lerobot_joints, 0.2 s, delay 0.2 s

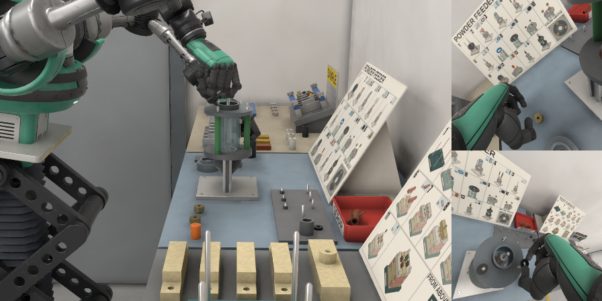R joints 123 22 -102 116 79 -98 121, 437 -22 222, -1 0 -100, 86 -51 -1, 4, tips 18 32 107, 18 59 108, 6 45 63, -10 43 56, -22 42 51. L joints 110 63 -122 124 42 -56 79, 487 204 59, 1 1 -100, -100 1 -1, 12, tips 17 -28 107, 17 -66 108, 6 -43 74, -10 -40 66, -21 -39 60. Torso joints 225. Base. Camera 455 -1383 475, 0 97 -26, 100 0 1
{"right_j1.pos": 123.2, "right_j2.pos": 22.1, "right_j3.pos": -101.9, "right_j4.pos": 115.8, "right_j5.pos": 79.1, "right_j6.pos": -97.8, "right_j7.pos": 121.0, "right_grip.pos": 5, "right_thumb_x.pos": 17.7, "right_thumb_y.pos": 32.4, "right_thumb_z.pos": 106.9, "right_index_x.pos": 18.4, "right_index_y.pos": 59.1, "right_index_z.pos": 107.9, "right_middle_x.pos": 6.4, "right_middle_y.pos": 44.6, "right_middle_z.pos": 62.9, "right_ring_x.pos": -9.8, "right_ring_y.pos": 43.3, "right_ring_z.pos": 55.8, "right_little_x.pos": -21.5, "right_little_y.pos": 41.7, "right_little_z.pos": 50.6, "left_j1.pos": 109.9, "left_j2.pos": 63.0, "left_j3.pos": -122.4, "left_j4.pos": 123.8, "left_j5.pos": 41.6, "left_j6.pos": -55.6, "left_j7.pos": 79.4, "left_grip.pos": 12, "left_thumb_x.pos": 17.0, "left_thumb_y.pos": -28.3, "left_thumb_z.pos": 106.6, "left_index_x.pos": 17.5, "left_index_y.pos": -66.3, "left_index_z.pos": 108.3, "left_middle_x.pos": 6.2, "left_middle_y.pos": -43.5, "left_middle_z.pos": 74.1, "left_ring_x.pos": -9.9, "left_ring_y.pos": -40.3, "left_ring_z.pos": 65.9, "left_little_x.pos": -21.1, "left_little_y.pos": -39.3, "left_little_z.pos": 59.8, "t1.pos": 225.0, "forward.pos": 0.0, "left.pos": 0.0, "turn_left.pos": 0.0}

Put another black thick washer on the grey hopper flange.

{"right_j1.pos": 122.0, "right_j2.pos": 22.0, "right_j3.pos": -102.9, "right_j4.pos": 116.4, "right_j5.pos": 77.5, "right_j6.pos": -96.9, "right_j7.pos": 121.9, "right_grip.pos": 0, "right_thumb_x.pos": 17.8, "right_thumb_y.pos": 36.2, "right_thumb_z.pos": 104.9, "right_index_x.pos": 19.4, "right_index_y.pos": 55.2, "right_index_z.pos": 105.7, "right_middle_x.pos": 6.4, "right_middle_y.pos": 44.7, "right_middle_z.pos": 62.9, "right_ring_x.pos": -10.0, "right_ring_y.pos": 43.6, "right_ring_z.pos": 55.6, "right_little_x.pos": -20.7, "right_little_y.pos": 40.9, "right_little_z.pos": 51.3, "left_j1.pos": 109.9, "left_j2.pos": 63.0, "left_j3.pos": -122.4, "left_j4.pos": 123.8, "left_j5.pos": 41.6, "left_j6.pos": -55.6, "left_j7.pos": 79.4, "left_grip.pos": 12, "left_thumb_x.pos": 17.0, "left_thumb_y.pos": -28.4, "left_thumb_z.pos": 106.6, "left_index_x.pos": 17.4, "left_index_y.pos": -66.5, "left_index_z.pos": 108.3, "left_middle_x.pos": 6.2, "left_middle_y.pos": -43.5, "left_middle_z.pos": 74.3, "left_ring_x.pos": -9.9, "left_ring_y.pos": -40.3, "left_ring_z.pos": 65.9, "left_little_x.pos": -21.6, "left_little_y.pos": -39.3, "left_little_z.pos": 59.2, "t1.pos": 225.0, "forward.pos": -0.1, "left.pos": 0.0, "turn_left.pos": 0.0}
